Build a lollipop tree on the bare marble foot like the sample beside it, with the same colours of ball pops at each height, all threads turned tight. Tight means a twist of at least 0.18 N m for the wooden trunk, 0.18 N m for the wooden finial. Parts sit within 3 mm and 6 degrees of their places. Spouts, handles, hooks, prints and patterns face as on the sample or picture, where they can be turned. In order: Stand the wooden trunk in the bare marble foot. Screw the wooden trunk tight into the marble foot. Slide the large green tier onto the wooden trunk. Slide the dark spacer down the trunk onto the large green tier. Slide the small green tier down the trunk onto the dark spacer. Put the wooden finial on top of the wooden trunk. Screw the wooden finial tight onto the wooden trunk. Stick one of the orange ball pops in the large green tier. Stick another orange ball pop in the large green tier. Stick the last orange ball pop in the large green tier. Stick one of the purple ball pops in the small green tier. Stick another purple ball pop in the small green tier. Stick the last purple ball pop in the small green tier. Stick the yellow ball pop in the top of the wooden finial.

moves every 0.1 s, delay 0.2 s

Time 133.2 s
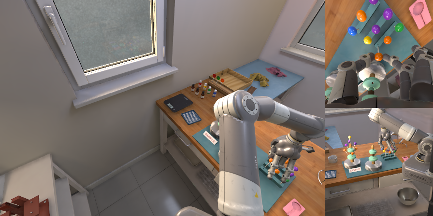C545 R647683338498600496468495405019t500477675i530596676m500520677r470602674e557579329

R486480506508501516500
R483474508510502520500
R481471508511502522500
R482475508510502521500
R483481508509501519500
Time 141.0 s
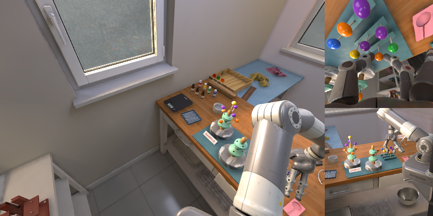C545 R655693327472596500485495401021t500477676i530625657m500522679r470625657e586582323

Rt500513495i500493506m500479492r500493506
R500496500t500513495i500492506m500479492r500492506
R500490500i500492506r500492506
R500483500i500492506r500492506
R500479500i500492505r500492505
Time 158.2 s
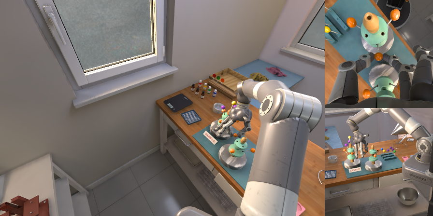C545 R608675375499594465402505517020t500477676i530600674m500520678r470606672e581566315

R500500500t500498500m500501500
Rt500497500m500503500
R500498502501501500500t500496500m500504500
R500494504503501500500t500494500i500508496m500507500r500506496
R501487506506500500500t500497500i500517491r500510493
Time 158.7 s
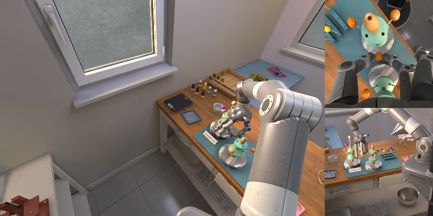C545 R608675375499594465401505516023t500475676i530598674m500521678r470606672e581566315

R502482506508500500500t500498500i500519488r500513490
R506479502508500501500t500501500i500516489m500500499r500511492
R511478495507500501500i500506495m500499500r500509492
R519475487506500501500i500509492m500499500r500508493
R527470479506501501500i500505495r500506495
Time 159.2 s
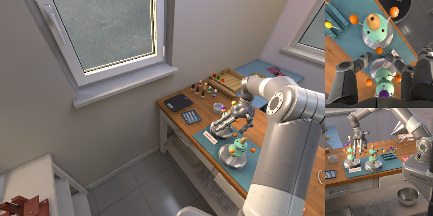C545 R610668378499597476401503517034t500470676i530616665m500528678r470616665e581560310

R533470475506501501500i500504496
R537474472504501501500i500502498
R538481472502501500500
R538489473
R538501472
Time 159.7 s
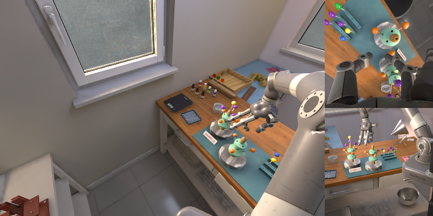C545 R625653367497599487402499518032t500471676i530624658m500527678r470625657e585548295

R539512471500501500500
R537522471502502500500
R534528472503501500500
R531533473504501500500
R528537475505501500500
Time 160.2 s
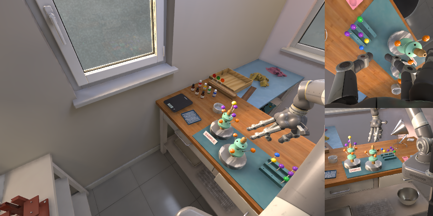C545 R646656351497599489402499520032t500471676i530624657m500527678r470624657e592547287

R525536477506501500500
R522533480506500501500
R517529484505500500500
R512525489503501500500
R506518494
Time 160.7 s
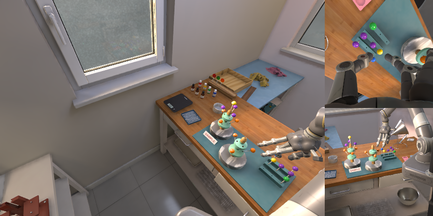C545 R661675338495600498402496521032t500471676i530624657m500527678r470624657e604553282

R502512498
R500507499
hold
R500500500
hold
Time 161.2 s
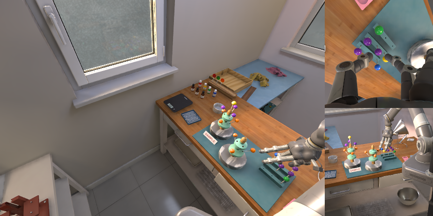C545 R664684334495600500402495522032t500471676i530624657m500527678r470624657e609556281

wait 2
R500504501
R499509501
R499515501501499500500e503506506
R500518501t500504500m500495500e504507506
R500515500t500505500
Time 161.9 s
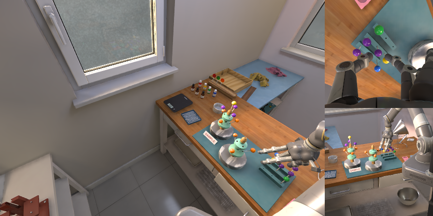C545 R664687335495600501402495521032t500471676i530624657m500527678r470624657e609557281

R500508500t500505500m500494500
R500503500t500505500m500494500
Rt500505500m500494500
Rt500502499m500496498
Rt500507497i500496504m500489495r500497502
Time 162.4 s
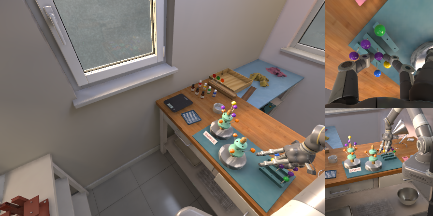C545 R664693335495600501402495521021t500476676i530624657m500521679r470624657e611560284

Rt500512495i500493506m500481492r500493506
Rt500513495m500480492r500492506
R500496500t500513495i500492506m500480492r500492506
R500490500i500492506r500492506
R500483500i500492506r500492505
R500478499i500492505r500492505
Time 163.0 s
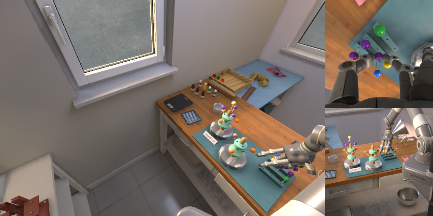C545 R664692335495600501402495521018t500477675i530617663m500519678r470616664e611560283

R500481499i500492505r500492505
R500488500i500492505r500492505
R500495501i500492505r500492505
Ri500493504r500492504
hold
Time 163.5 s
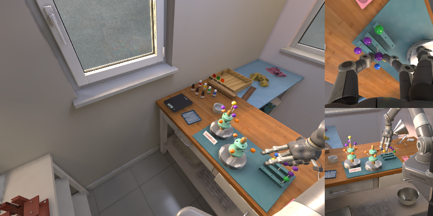C545 R664683335495600501402495521018t500478675i530605671m500519678r470605671e608556281

hold
R497495500499501502500i500498501r500497501
R494489501497501505500
R488480506496501508500
R481472511496501509500
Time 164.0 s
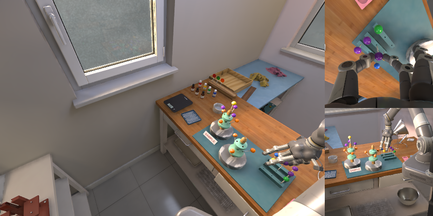C545 R664682335494600501402494521018t500478675i530599675m500519678r470596676e608556281

R475467517496501509500
R470464523496501508500
R468464527495501507500
R466467530495501508500
R466470531495501509500
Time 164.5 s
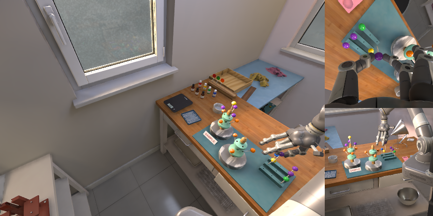C545 R652667342479598494405481524018t500478675i530598676m500519678r470595676e604554284

R467473531495501509500
R469477530495502509500
R471482527496502509500
R477487522496501508500
R482491516497500506500
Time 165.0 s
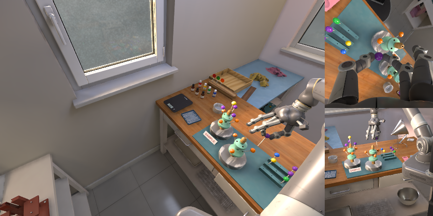C545 R634650358464592486409469529018t500478675i530598676m500519678r470595676e601558293

R486499509498500504500
R490506503
R494509500
R496508499500501501500
hold
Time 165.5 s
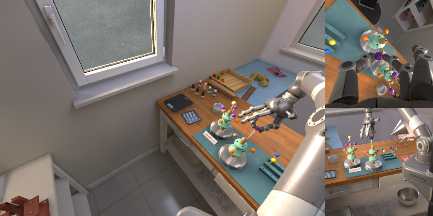C545 R624647366456588482413462531018t500478675i530598676m500519678r470595676e601563299

R500501499
hold
hold
hold
hold
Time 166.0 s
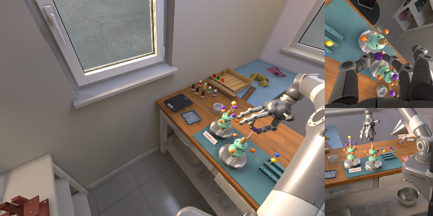C545 R623649365455587483413461532018t500478675i530598676m500519678r470595676e601563299

hold
R499502499
R498505499
R497507498
R497507498
R498505499
R498504499
R499502499501499500500
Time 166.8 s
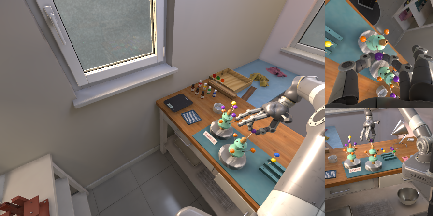C545 R622652365455587483413461532018t500478675i530598676m500519678r470595676e601562298

hold
R500499500500500500500
hold
Rt500511496i500499500m500483493
R499502499t500509497m500486495
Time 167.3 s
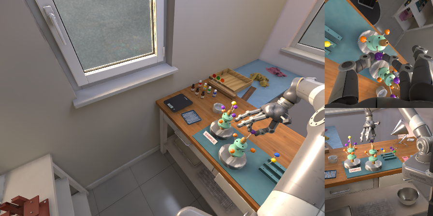C545 R622653364455588483413461531018t500478675i530598676m500519678r470595676e601562298

R498505499t500507498i500499500m500489496
R497506499t500506498i500498501m500490497
R497507498m500491497
R498506498t500505499i500499500m500492498
R499504499i500501499m500493498r500501500
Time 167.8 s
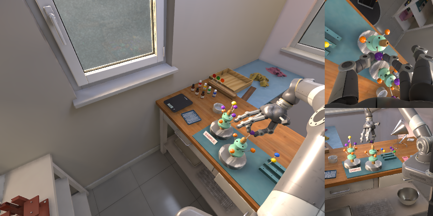C545 R621655364455587483413461531019t500477675i530596676m500520678r470595676e601562298

R503504501497500505500t500504499i500503498r500503499
R505505503495500509500i500504498r500504498
R505505504496500507500i500505498m500493498r500504498
R501502501i500505498m500494498r500505498
Rt500503499i500504498r500504498
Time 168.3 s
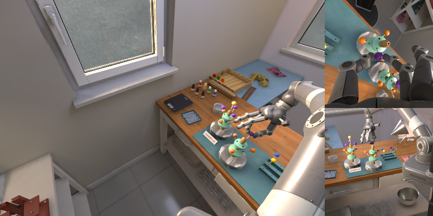C545 R622657364449584480416457532020t500477676i530597675m500520678r470597675e604568301

hold
Rt500502499m500495498r500501499
Rt500501500m500498500r500500501
Rt500499500i500499501m500501500r500499501
Rt500498500m500502500
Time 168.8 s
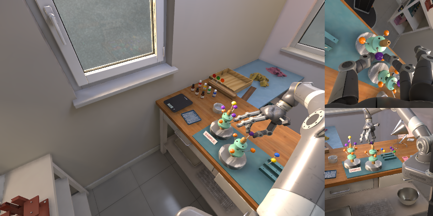C545 R622658365447582478417455533020t500478675i530602673m500521678r470602673e605570302

R501500500t500496500m500503500
R502496501501500498500t500495500m500504500
R503490502502500496500t500495500i500511493m500505499r500512493
R505485501503500495500t500496500i500515490r500515490
R509483500504500494500i500516489m500502499r500514491
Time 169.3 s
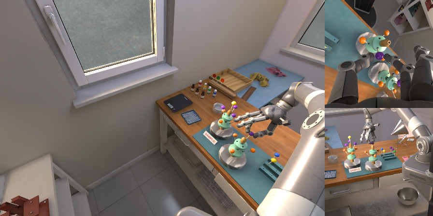C545 R622657365448583479416456533027t500474676i530601674m500525679r470601674e604570302

R516487495503500494500i500514490r500510492
R521493489502501495500i500511492r500511491
R529498482502501494500t500503499i500504497m500496499r500506495
R536501475503500493500t500501500i500502498m500499500r500507494
R538506471504500493500t500502500m500497500r500504497
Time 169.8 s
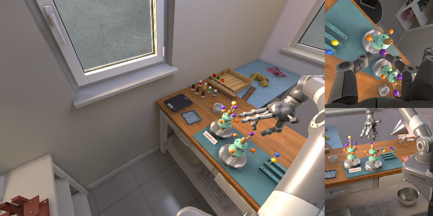C545 R629650363457589484412463531034t500471676i530622659m500528678r470617663e603563297

R537512469504500492500t500503500i500498502m500496500r500498502
R533520469503501491500t500501500i500503498m500499500r500501499
R529525469504501491500t500499501i500504496m500502501r500502498
R528528469504501491500i500504496m500503501e501491485
R528529469504501491500
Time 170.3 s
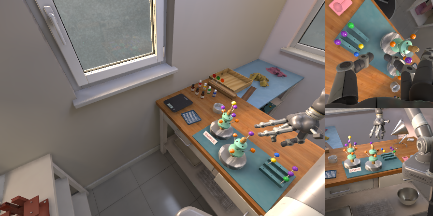C545 R649656348470595490408474530027t500474675i530621661m500524677r470622659e605557287

R526531471504501490500t500499500
R525529473504501490500
R522525476504501491500
R518523480503501493500
R513520485502501495500
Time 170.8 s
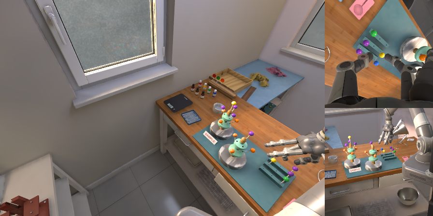C545 R665673331487599498405488530031t500472676i530625657m500526678r470625657e607554279

R508518491502500496500
R504513496
R501508499
R500504500
hold
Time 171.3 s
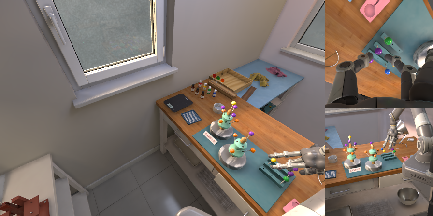C545 R671683324495600502405495531031t500472676i530625657m500526678r470625657e610555276

hold
hold
hold
R499504501
R498509501
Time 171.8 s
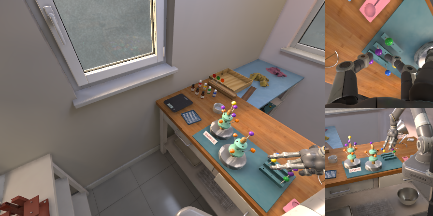C545 R671685324495600502405495531031t500472676i530625657m500526678r470625657e611556276

R499515500
R499518500t500504500m500496500
R499514500t500505500m500495500
R500509500t500505500m500495500
Rt500505500m500495500
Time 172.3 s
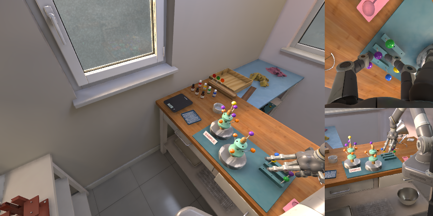C545 R671691324495600502405495531029t500473676i530625657m500525678r470625657e613558278

Rt500501500m500495500
Rt500499500m500499500
Rt500505498i500498502m500492497r500498502
Rt500511496i500493506m500486494r500493506
Rt500515495m500480492
R500496500i500492506r500492506
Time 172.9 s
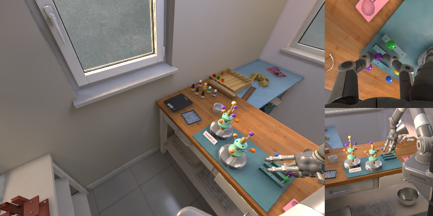C545 R671693324495600502405495531021t500476676i530624657m500520678r470625657e614560278

R499490500i500492506r500492506
R499483500i500492506r500492506
R499479500i500492505r500492505
R500481500i500492505r500492505
R500488500i500492505r500492505
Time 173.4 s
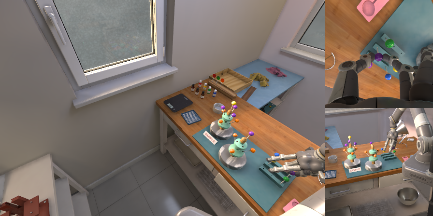C545 R671689324496600502405495531018t500478675i530613666m500519678r470613666e612557277

R500495500i500492505r500492505
R500498500i500492505r500492505
Ri500493504
hold
hold
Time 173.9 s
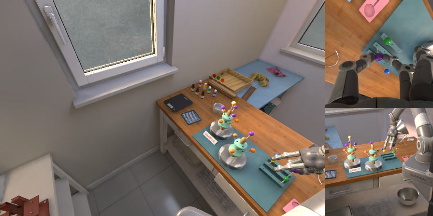C545 R671683324495600502405495531018t500478675i530601673m500519678r470601674e610555276

R496497501501501500500
R490494502503501500500
R480488504505500501500
R472482505507500501500
R464476506509501501500
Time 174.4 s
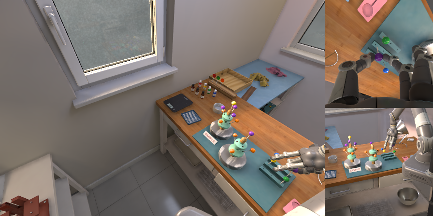C545 R669682325495600504405494532018t500478675i530597676m500519678r470598675e608553275

R458472507510501501500
R456470507509501501500
R456470507508500502500
R457470507507500502500
R457470507507501501500
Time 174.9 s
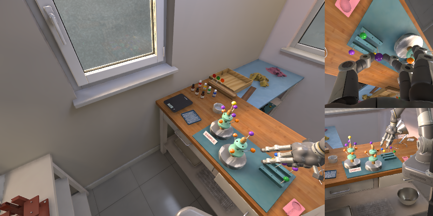C545 R649668329495598520406489531018t500478675i530597676m500519678r470598675e594539264

R456471508507501502500
R457472509508500502500
R461477510508500502500
R466481510508501502500
R472486510508501502500
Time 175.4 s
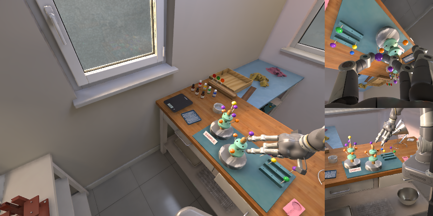C545 R624652333494594534406483531018t500478675i530597676m500519678r470598675e572528254

R478492510507500501500
R487501509505500501500
R493507508
R498509506501500501500
R499508504
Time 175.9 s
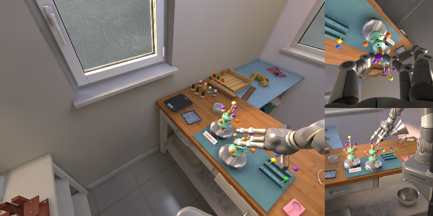C545 R610646339493589546407477529018t500478675i530597676m500519678r470598675e560525251

hold
R500501500
hold
hold
hold
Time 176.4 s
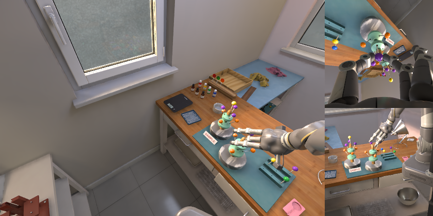C545 R609649341492588546407476529018t500478675i530597676m500519678r470598675e563526252

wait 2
R500503501
R499505503
R499506503500500499500
R500507503
R499506502
R500504502
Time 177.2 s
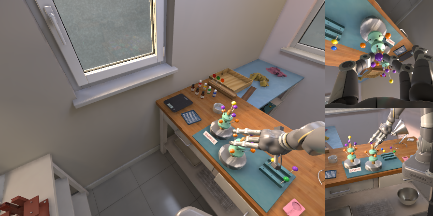C545 R609651342493588546407477529018t500478675i530597676m500519678r470598675e564526253

hold
hold
hold
R501502501t500510496i500499500m500485494
R501505502t500508497m500487495
R500507503t500507498i500499500m500490497r500500499
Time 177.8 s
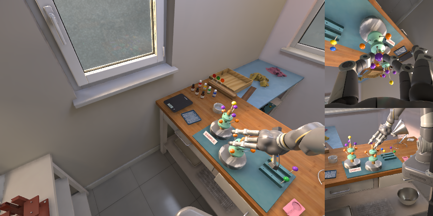C545 R609653343493588546407477529018t500478675i530597676m500519678r470598675e566526254

R500507503t500506498i500498500m500491497
R500506503t500505498m500492497
R500504502501500500500t500505499i500500499m500493498r500498501
R499503498505500500500i500503499r500499500
R499504494509500500500t500504499i500504498m500493498r500501500
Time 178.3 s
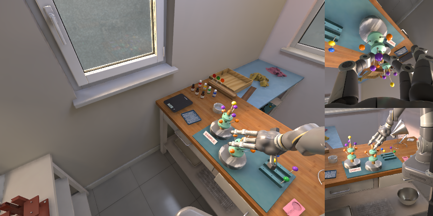C545 R609656344493588546407477529019t500477676i530594676m500520678r470598675e570527255

R500504494508500500500i500505498m500494498r500503498
Ri500505498r500505498
Rr500504498
Rt500503499i500504498r500504498
R500500500
